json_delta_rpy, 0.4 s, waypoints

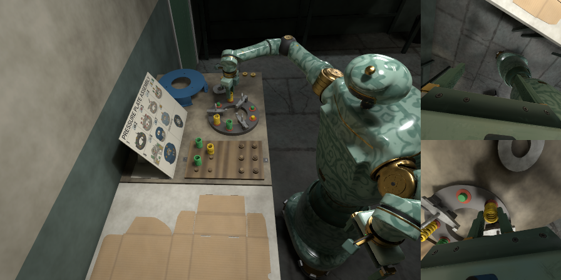R 456 -508 59, 1 0 -100, -61 -79 0, 28. L 284 378 221, 0 0 -100, 0 -100 0, 110. Base. Camera 633 543 925, -3 -66 -75, -99 14 -8

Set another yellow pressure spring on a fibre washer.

{"right": {"position": {"x": -0.7, "y": 0.5, "z": -6.2}, "rotation": {"roll": 0.1, "pitch": -0.2, "yaw": 0.0}, "grip": 0.20}, "left": {"position": {"x": 0.1, "y": 0.2, "z": -0.1}}, "base": {"forward": 0.0, "left": 0.1, "turn_left": 0.0}}
